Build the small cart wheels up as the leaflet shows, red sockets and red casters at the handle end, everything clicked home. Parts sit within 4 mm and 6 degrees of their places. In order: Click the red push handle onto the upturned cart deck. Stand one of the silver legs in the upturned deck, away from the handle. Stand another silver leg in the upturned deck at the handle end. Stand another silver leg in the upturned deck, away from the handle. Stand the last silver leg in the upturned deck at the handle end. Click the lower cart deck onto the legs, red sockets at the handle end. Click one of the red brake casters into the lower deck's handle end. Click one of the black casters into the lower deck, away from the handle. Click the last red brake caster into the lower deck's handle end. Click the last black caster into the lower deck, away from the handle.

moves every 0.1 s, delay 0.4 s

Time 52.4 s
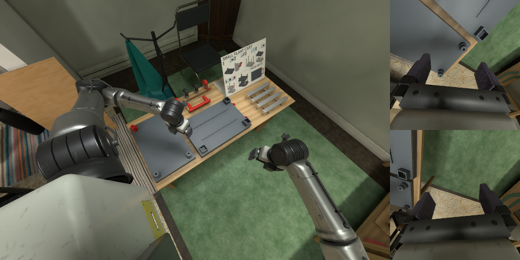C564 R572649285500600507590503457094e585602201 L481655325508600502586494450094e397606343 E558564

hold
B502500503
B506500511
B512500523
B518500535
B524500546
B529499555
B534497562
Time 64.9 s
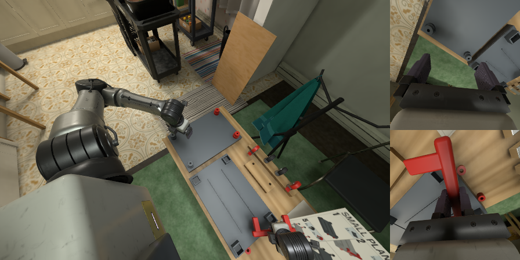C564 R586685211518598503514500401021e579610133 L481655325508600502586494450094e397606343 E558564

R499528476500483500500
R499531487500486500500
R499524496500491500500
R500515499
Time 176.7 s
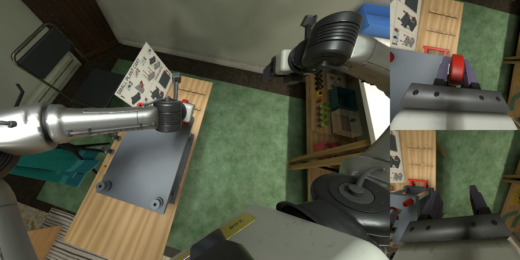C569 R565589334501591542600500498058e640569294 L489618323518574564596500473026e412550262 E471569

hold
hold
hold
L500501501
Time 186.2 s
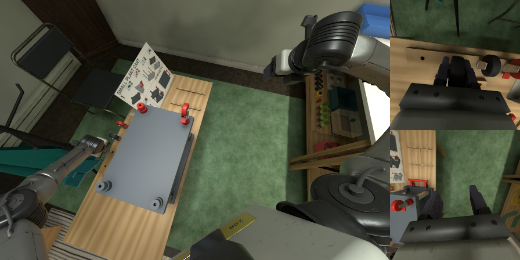C569 R565589334501591542600500498058e640568294 L365690296468594513537500593026e382591228 E471569

L519460482500519499500e485481466
L520461482499520499500e487484464
L521461481500520500500e490481468
L521460481500520500500
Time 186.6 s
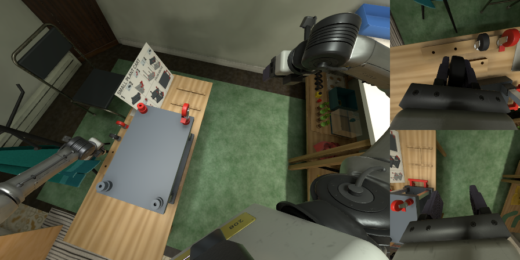C569 R565589334501591542600500498058e640568293 L372672290472594521562501579026e373577216 E471569

L522461480500520500500
L522463480499519500500
L523464479499519500500
L523463479500520500500
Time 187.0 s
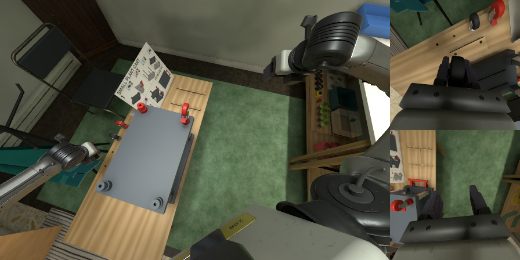C569 R565589334501591542600500498058e640569294 L381655282480594528582500558026e369568201 E471569

L523463478500520499500
L524464478499520499500
L525465478499520500500
L525466477500519500500
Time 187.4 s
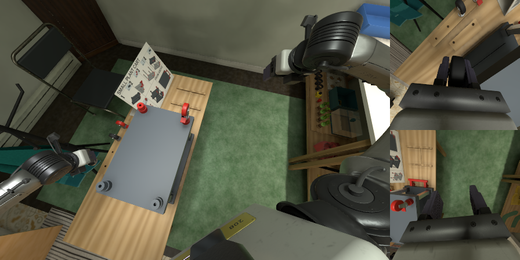C569 R565589334501591542600500498058e640569294 L391639274488594532595501533026e367561188 E471569

L527468475500519500500e502492473
L527474474499520500500e503494478
L523495478499518500500e501501483
L517514484500515499500
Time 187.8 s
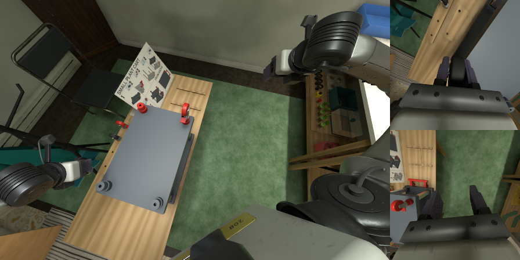C569 R565589334501591542600500498058e640569294 L401623264498594534600501504026e368558176 E471569

L510519492500509499500
L503513497
L500507500
L499504500
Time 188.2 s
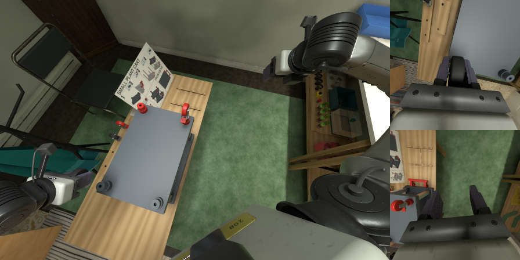C569 R565589334501591542600500498058e640569294 L411617254507594534597501478026e369558168 E471569

hold
hold
hold
L500501500
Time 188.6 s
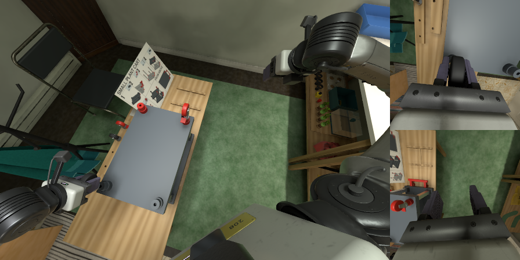C569 R565589334501591542600500498058e640569294 L413622253509594533596500472026e368559169 E471569

L499504500
L499506500499500499500
L500506500
L500506500500500500500
L499507500
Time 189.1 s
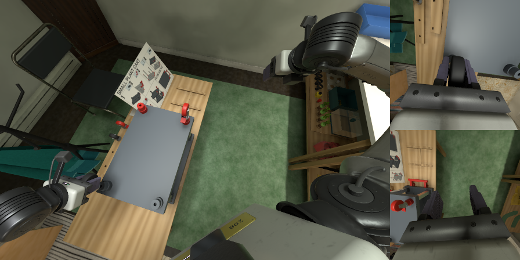C569 R565589334501591542600500498058e640569294 L413623253509594533596501473026e368560169 E471569

L500508500
L500507501
L500506501
L500507501
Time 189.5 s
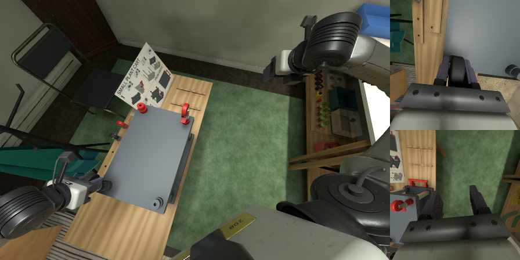C569 R565589334501591542600500498058e640569294 L412626252509594532596500473026e368561170 E471569

L500507501
L500506501
L500509501
L500512501
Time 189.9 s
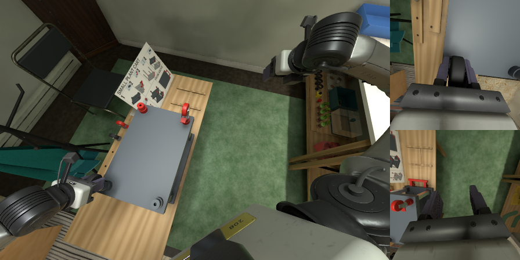C569 R565589334501591542600500498058e640569294 L412629252509594532596500473026e368561171 E471569

L500513501
L500514502
L500515502
hold
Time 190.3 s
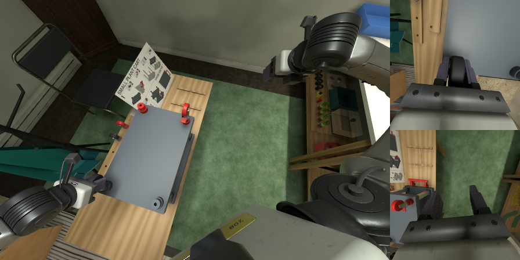C569 R565589334501591542600500498058e641569294 L413630252509594533596500472026e368562171 E471569

hold
L501501501
L500501502500500500524
hold
L500500502
hold
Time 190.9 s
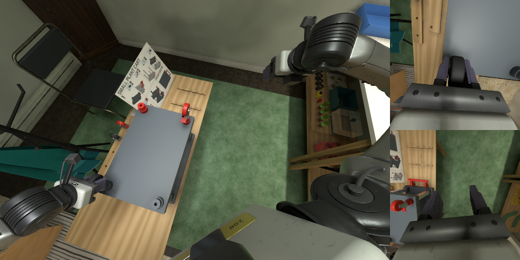C569 R565589334501591542600500498058e641569294 L413630252509594533596500472026e368562170 E471569

hold
hold
L500498499
L499491497
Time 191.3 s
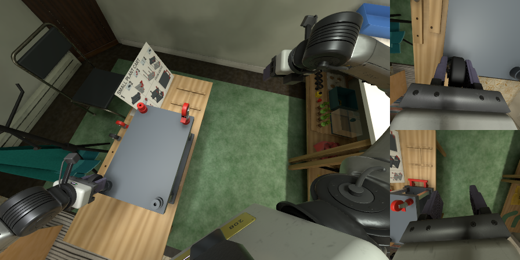C569 R565589334501591542600500498058e640569294 L412630253509594533596500472041e368562170 E471569

L498482494
L497474491
L497469489
L497465489
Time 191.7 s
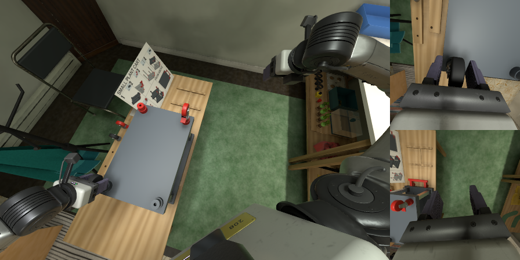C569 R565589334501591542600500498058e640569294 L412629252509594533596500472050e368562169 E471569

L498461491
L498458494
L498456496
L499459497
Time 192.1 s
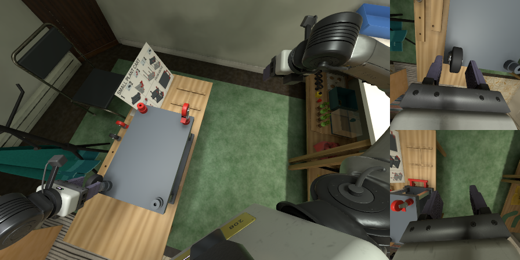C569 R565589334501591542600500498058e640569294 L411617248509594533596500472050e370561160 E471569

L500464498e501489498
L500473499e501490501
L500483500e500493500
L500493500
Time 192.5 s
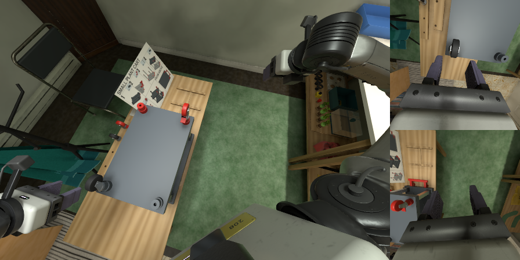C569 R565589334501591542600500498058e640569294 L410599246509594533596500472050e371558157 E471569

L500498500
hold
hold
hold
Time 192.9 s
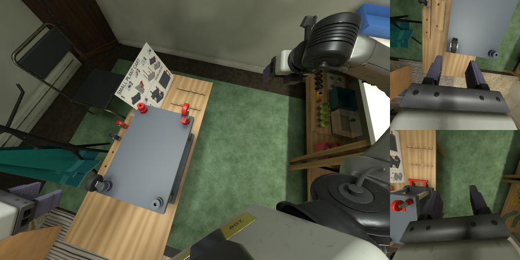C569 R565589334501591542600500498058e640569294 L410589245509594533596500472050e372555157 E471569

hold
hold
L499501501
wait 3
B503498497
B511490487
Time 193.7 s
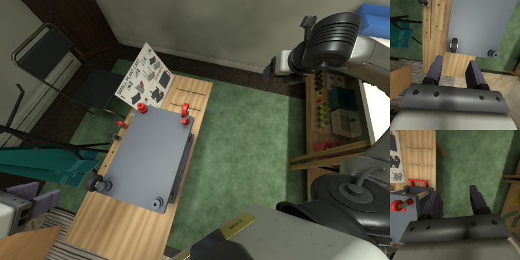C569 R565589334501591542600500498058e640569294 L410589245509594533596500472050e372555157 E471569

B521479473
B532470460
B540464452
B544463449
B544466450
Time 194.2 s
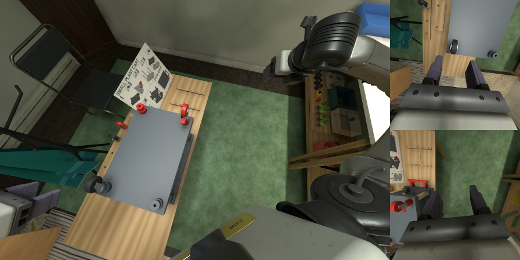C569 R565590334501591542600500498058e642569294 L410589245509594533596500472050e372555161 E471569

B539472456
R500501499500500500500 B530480466
R500501498 B518489480
hold
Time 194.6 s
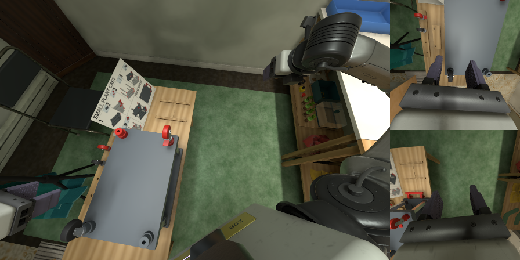C569 R565589334501591542600500498058e642568294 L410589246510594533596500472050e371555162 E471569

hold
hold
hold
hold
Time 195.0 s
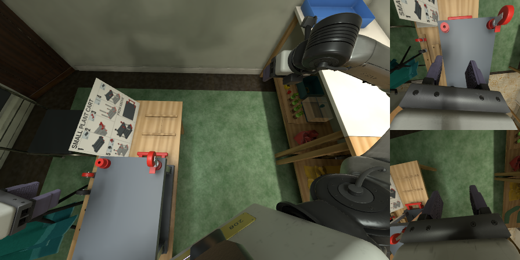C568 R565589334501591542600500498058e640568293 L410589246509594533596500472050e371555157 E471569

hold
hold
L496485502500495500506
L489471504500489500500
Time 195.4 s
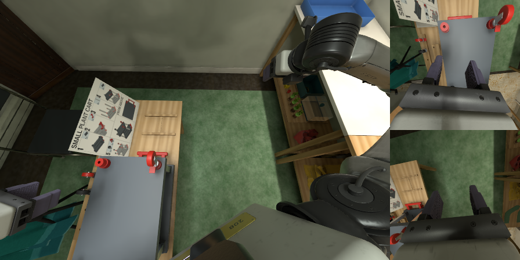C569 R565589334501591542600500498058e641568293 L410589245509594533596500472050e371555157 E471569

L477465508500485500500
L466470511500483500500
L457487515500482500500
L454507516500481500500
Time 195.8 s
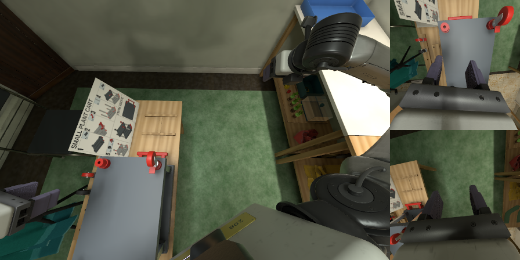C569 R565589334501591542600500498058e640568293 L409585246508594533597500477050e371554158 E471569

L457525514500481500500
L462535512500482501500
L467542511500482501500e498507503
L471546509500481500500e498506504
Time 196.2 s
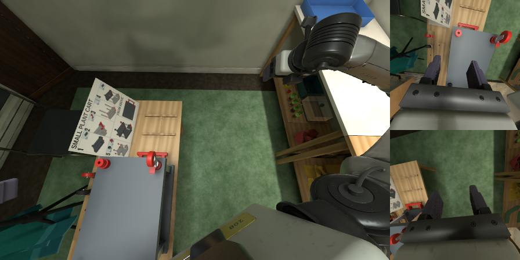C569 R565589334501591542600500498058e641568293 L394576251500594534600500502056e371552160 E471569

L474548508501481500500e498506506
L477550507500482501500
L480551506500482501500
L482552505500482500500
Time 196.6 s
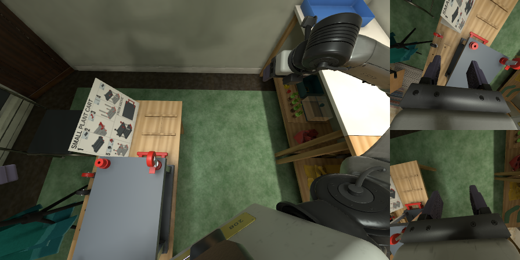C569 R565589334501591542600500498058e641568293 L378591256490594532596500529056e370555161 E471569

L484553504501482500500
L486553504501482501500e496508519
Re500499500 L487553503500482501500e496511522
L488553502500482500500e497515524
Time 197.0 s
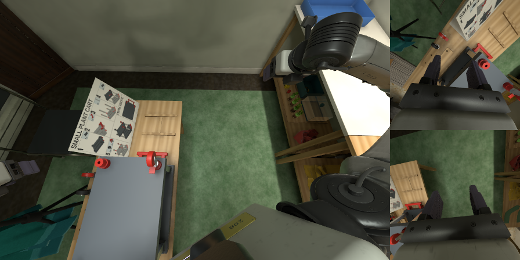C569 R565589334501591542600500498058e640568293 L368612259482594528584500554056e369558166 E471569

L489554501500481500500e497518524
L490552501500481500500
L491553502500482500500
L491553502500482500500
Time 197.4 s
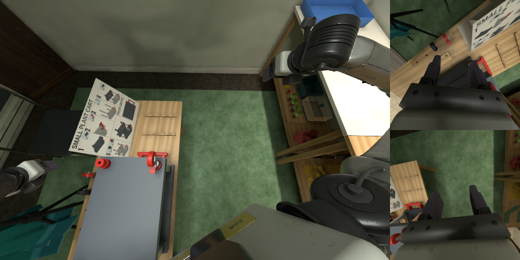C569 R565590334501591542600500498058e640569293 L362635261474594522566500575056e367563175 E471569

L492552500501482500500
L493552500501482500500
L493552500500482500500e507526530
L493549500500483500500
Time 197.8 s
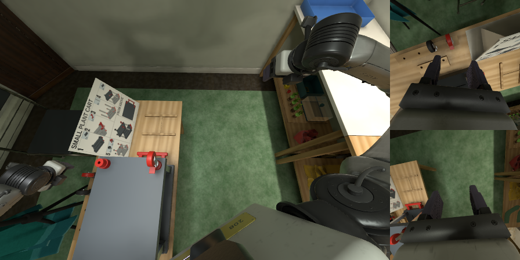C569 R565589334501591542600500498058e640569293 L357657261469594514543500590056e367572187 E471569

L494539500500487501500
L495529499500490501500
L496516500500494500500
L498508500500497500500
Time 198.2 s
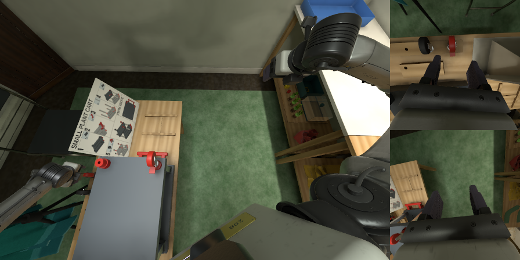C569 R565590334501591542600500498058e641568293 L354680262467594506517500598056e370584199 E471569

hold
hold
L500500500
hold
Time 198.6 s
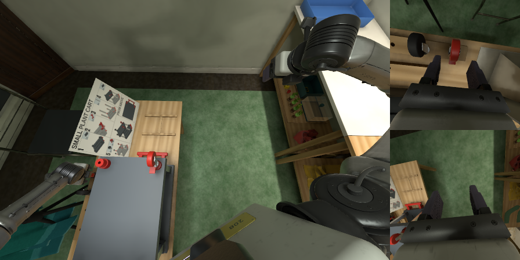C569 R565590334501591542600500498058e641568293 L352691262466594502505500600056e372590203 E471569

hold
hold
hold
L501499499
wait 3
Re498510503 L497508500e500508500
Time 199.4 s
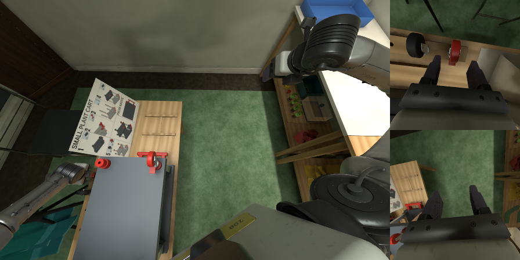C569 R565590334501591542600500498058e641568293 L352692261466594501504500600056e372590203 E471569

L494517500
L492523499500499500500
L490524500
L491525500500499500500
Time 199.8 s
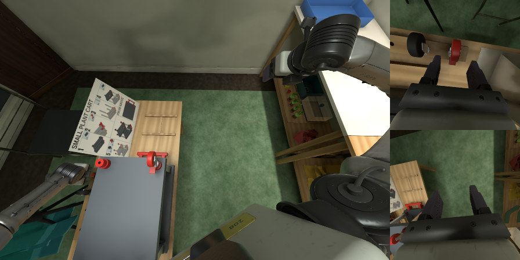C569 R565589334501591542600500498058e640569293 L351691261465594501504500600056e372590203 E471569

L492521500
L494515500500499500500
L496510500500499500460
L498506500500500500460
